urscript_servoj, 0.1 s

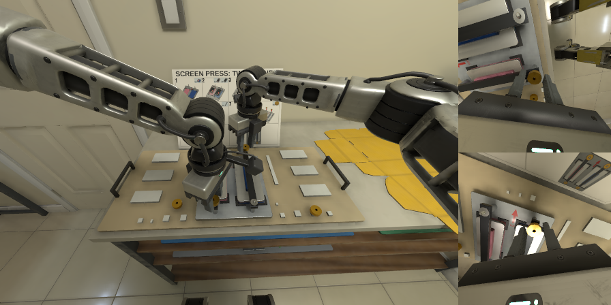R joints 93 17 -94 72 -86 88 -158, 525 -71 903, 0 0 -100, 53 -85 0, 33. L joints 118 17 -115 118 -73 64 155, 326 28 904, 1 0 -100, -90 44 -1, 35. Torso joints 350. Base. Camera 124 -3 1231, 75 -2 -66, -3 -100 0
servoj([1.6291, 0.3031, -1.6388, 1.2499, -1.5039, 1.5388, -2.7585]) # right
rq_move(177) # right
servoj([2.0575, 0.2957, -2.0110, 2.0607, -1.2666, 1.1172, 2.7118]) # left
rq_move(173) # left
set_torso([0.350])
set_base([0.000, 0.000, 0.0000])

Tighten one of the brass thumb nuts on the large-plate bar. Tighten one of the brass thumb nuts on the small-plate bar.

servoj([1.6297, 0.2995, -1.6403, 1.2466, -1.5029, 1.5385, -2.4618]) # right
rq_move(206) # right
servoj([2.0242, 0.3108, -1.9797, 2.0598, -1.2900, 1.1502, 2.4328]) # left
rq_move(205) # left
set_base([0.000, 0.000, -0.0001])
